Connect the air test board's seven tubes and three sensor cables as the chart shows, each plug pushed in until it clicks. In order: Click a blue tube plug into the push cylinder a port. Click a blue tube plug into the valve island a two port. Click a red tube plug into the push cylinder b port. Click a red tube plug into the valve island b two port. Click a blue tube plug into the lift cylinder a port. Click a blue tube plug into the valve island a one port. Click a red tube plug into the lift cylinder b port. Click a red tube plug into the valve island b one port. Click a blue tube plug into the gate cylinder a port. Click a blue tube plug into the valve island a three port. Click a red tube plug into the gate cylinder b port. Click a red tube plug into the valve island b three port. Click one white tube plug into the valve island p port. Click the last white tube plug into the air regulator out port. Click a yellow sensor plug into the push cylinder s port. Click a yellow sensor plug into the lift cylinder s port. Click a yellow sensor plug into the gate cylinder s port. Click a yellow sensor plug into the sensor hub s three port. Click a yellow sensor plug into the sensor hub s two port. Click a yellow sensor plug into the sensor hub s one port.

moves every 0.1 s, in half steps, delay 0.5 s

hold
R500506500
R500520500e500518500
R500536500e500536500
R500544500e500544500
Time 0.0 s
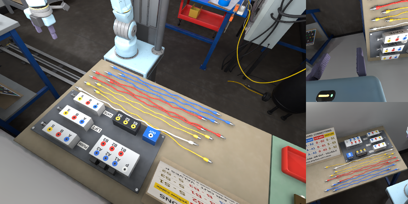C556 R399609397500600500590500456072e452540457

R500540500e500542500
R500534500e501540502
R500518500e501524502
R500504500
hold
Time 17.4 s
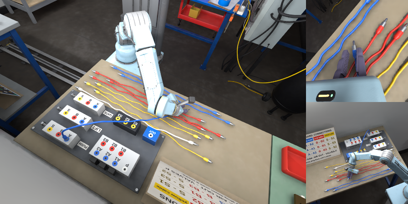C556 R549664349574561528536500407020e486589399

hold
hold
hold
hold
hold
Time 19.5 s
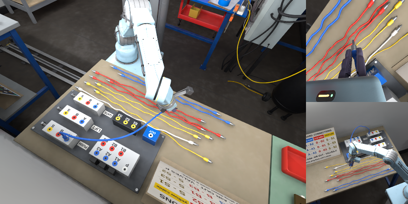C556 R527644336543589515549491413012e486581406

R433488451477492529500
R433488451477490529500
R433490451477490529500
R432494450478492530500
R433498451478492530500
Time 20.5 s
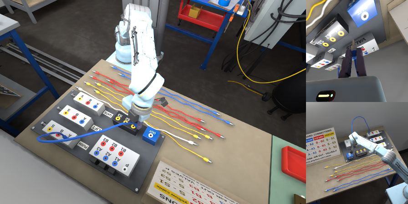C556 R489635310488597478569492428012e486584402

R457524452487496516500
R469524464492496509500
R483518478494498505500
R493514491
R500508497
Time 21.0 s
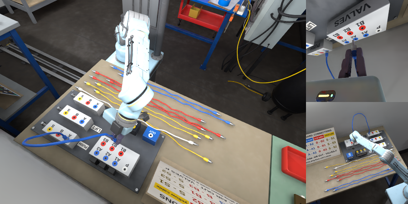C556 R472637295467585459576498435012e484589398

hold
R500502500
hold
hold
hold
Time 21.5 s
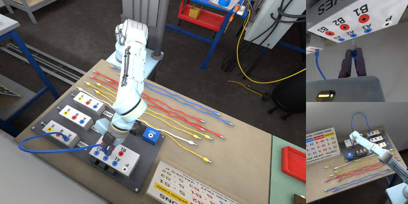C556 R466641288463580454578500437012e483595393

hold
R495502494
R490506490
R490512490
R495512494
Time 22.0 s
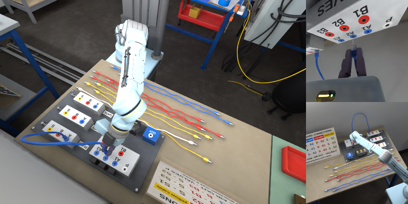C556 R466642288463581454578500437012e483596393

R500512497
R500512500
R500514500
R500518500
R500522500
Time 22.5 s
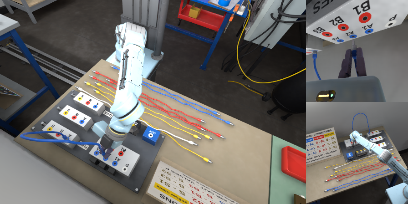C556 R464643286463581454578500437012e482598392

R500524500
R500524500
R500524500
R500524500
hold
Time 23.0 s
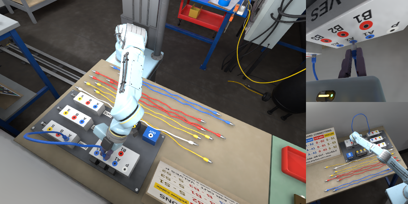C556 R464647286463580453578499437012e482598391

hold
hold
hold
hold
R500508500502500499514
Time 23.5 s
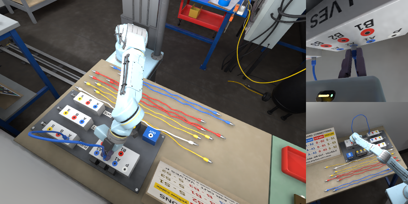C556 R464649286462580453578499437012e483599391

R500502500500500500509
R500500500
hold
hold
hold
R502496503
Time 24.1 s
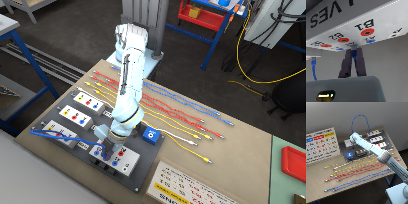C556 R464649286462580453578499437012e483599391

R508494507500500500503
R517486518
R524480527503498500503
R533472538507494502500
R533470545514490504500
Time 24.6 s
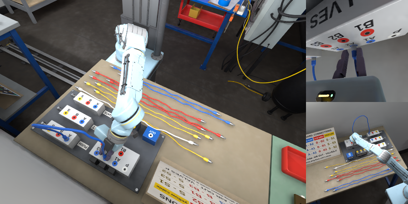C556 R464649286462580453578499437021e483599391

R537470553518484506500
R535472557521482507500
R535476567525480509500
R534482575526480507500
R531488580526480507500
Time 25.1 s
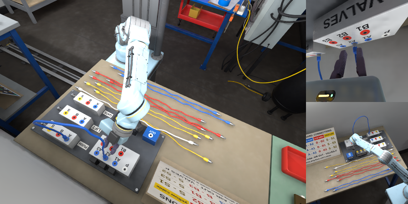C556 R469645292463580454579501439025e486592396

R519494582525478509503
R501502576525478509503
R488506571527478509500
R477510564529476508500
R473512562529476508500
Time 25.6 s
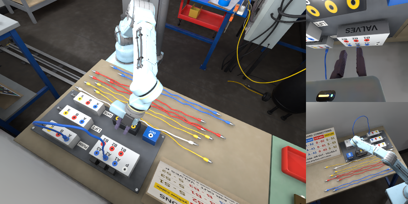C556 R479638309465587464588517455025e489580407

R470512559527478509500
R470512559529476510500
R469512561530476509500
R470510562529476508500
R472510561527476509500
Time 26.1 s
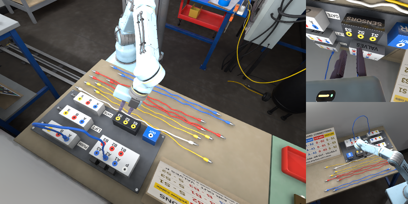C556 R479638329464591479593532482025e487570418

R469510561529476510500
R469510561529478510500
R470510559527478509503
R470510559527476509503
R470510559527476509500
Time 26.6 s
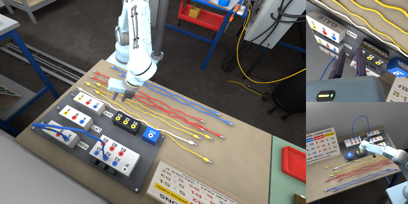C556 R471641346460592495591540513028e482565424

R469510561527476509500
R470508559527476509500
R470508559530476509500
R469508561529476510500
R469510558527478509500
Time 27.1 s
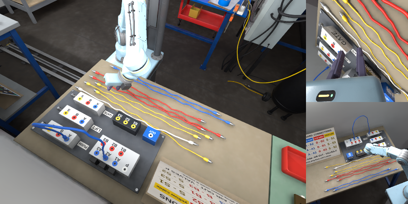C556 R463644363452587509581540544031e480561430

R469510558527476509500
R469510558527476509500
R469508561527476509500
R469508558527476509500
R470510555527478509500
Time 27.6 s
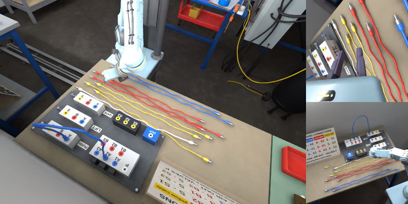C556 R454647380441579519564530571031e477558436

R472512548525480509500
R474516541518484506500
R478520530512490503500e508502497
R481520518507494502500
R489518509504498502500
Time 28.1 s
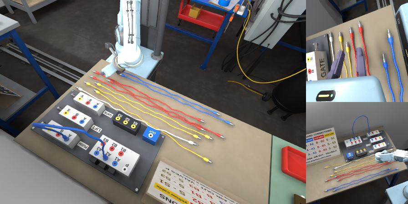C556 R446649397431568524544513589031e476556441

R491512505
R496506501
hold
hold
hold
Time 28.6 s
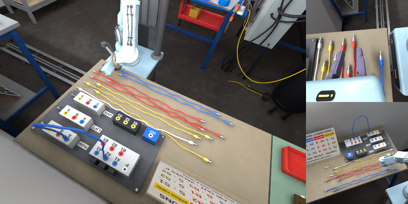C556 R439654406424560524531500595031e477556441

R492506499500504500493
R482514499500508500489
R470524501498514501500
R465530505497516500500
R471532502499512498500
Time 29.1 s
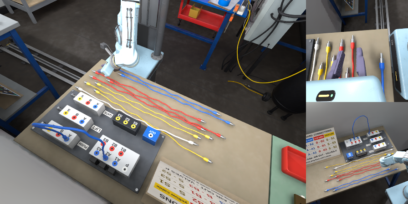C556 R438656407424560525531499595031e477557439

R481528502500508500500
R491522502
R497514502
R498508501
hold
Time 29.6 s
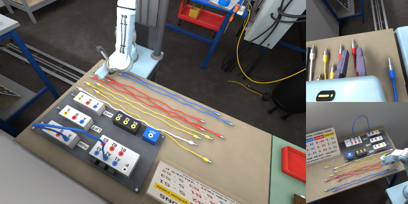C556 R431661408427560532541500591020e476559433

R500504500499500498487
hold
hold
hold
hold
hold
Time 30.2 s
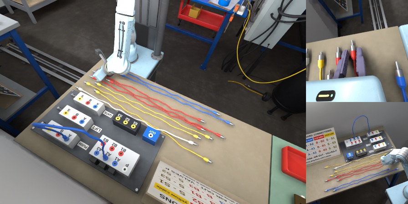C556 R430665408428560534543500590020e476562427

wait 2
R500496500
R502488499499500498500
R503472495495502497500
R505460491491506492500
R503454482484510487500
R499456467479512483500
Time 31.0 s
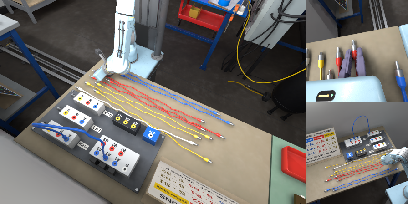C556 R430665408428560534543501590012e476562427

R495464453477514480500
R490474442474514477500
R486482434473514478500
R485486430473514478500
R484488428473514478500
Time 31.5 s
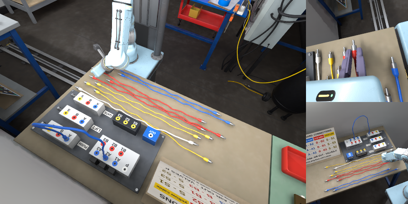C556 R430657406433567532547505588012e472557437

R482486430473514478500
R485484430473514478500
R485484430473514478500
R484486428473514478500
R484486428473516478500
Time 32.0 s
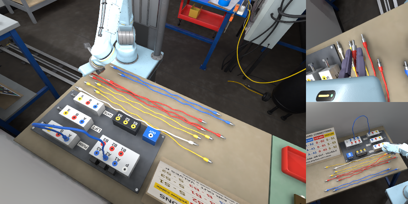C556 R428650389452585521560514578012e466555441

R485484430473516478500
R485484430473514478500
R484484431474514477500
R485484430474514477500
R485484430473514478500
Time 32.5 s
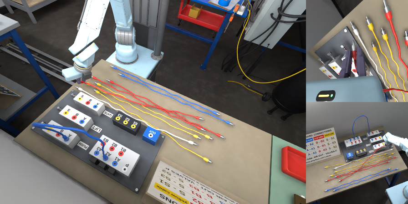C556 R423646370472596503574520565012e460557436

R485484430473514478500
R484482428473516478500
R484484428471516477500
R488488428473514478500
R493494424475514479500e475528466
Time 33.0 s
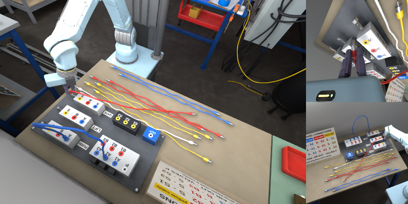C556 R418641350491598481586517549012e452561430

R501506425479512481500
R507514428480510485500
R510520441484508487500
R512522454490506490500
R509518473493504495500
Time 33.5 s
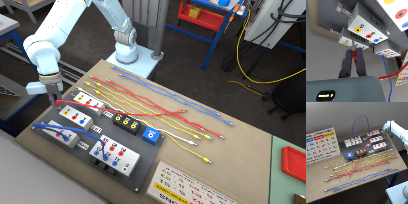C556 R414637330505590456594510532012e443566424

R506512488
R503508498
R502506499
hold
hold
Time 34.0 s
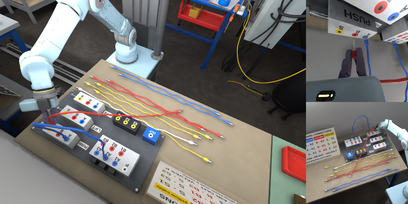C556 R415640313513580442597501523012e438574414

hold
R503504495
R506508488
R506512488
R505512493499500498500
R503512498
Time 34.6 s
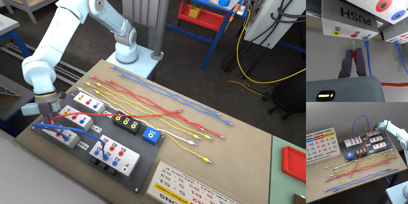C556 R415642311512579441597501522012e438575413

R500516500
R498518501
R500518500
R502522499
R502526499
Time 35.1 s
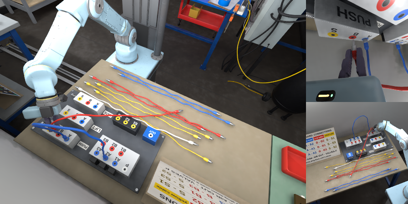C556 R417644309513579440597501522012e438577411

R502524499
R502528499
hold
hold
hold
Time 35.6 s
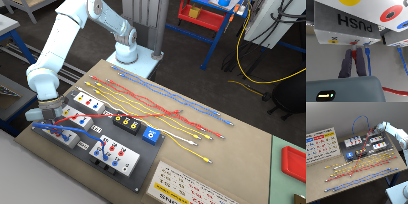C556 R416648309513579440598501522012e437578411

hold
R501508502502500499515
R500502500500500500509
R500498500
R500494500
R501496504
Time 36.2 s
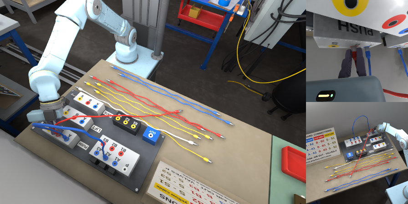C556 R416650309513578439598501522012e436579410

R500494510500500500503
R497486522
R493482533502502499505
R490474546506504495500
R490470552509508493500
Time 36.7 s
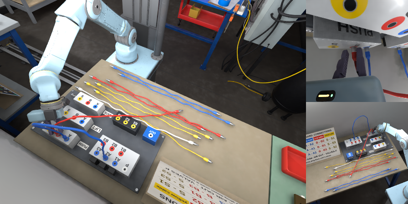C556 R416650309513578439598502522021e436578411

R494470553515512490500
R503476549521516488500
R520486538524518486500
R538494529526520484500
R557500521526522484500
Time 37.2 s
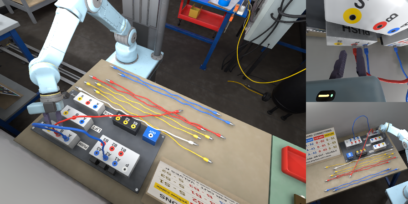C556 R416647315513579439598500521026e436573417

R571508515526520484503
R577512510528520483500
R577510510528520483500
R578510512525520483500
R578510512525520483500
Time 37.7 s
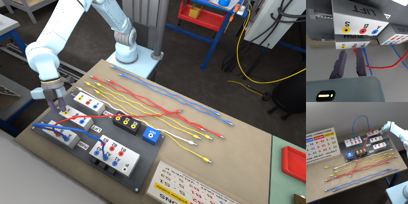C556 R419640328515587454599485503026e443567422

R576510511526520484500
R578510512528520483500e536510484
R578508512528520483500
R577508510526522484500
R576510511525520483500
